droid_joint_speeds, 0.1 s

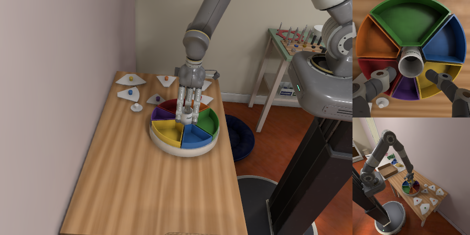R joints 6 40 1 122 -7 21 -101, 499 -38 160, 0 1 -100, -4 100 1, 53, tips 0 -40 176, 30 124 157, 0 36 178, -30 123 158. Torso joints 917. Camera 493 829 812, 4 -76 -65, -99 -13 9

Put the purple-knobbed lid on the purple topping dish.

[0.19, 0.04, 0.00, -0.20, -0.03, 0.16, -0.09, 0.77, 0.000, -0.030, 0.001, 0.000, 0.000, 0.000, 0.000, 0.021, 0.000, 0.000, 0.000, 0.000, 0.000]
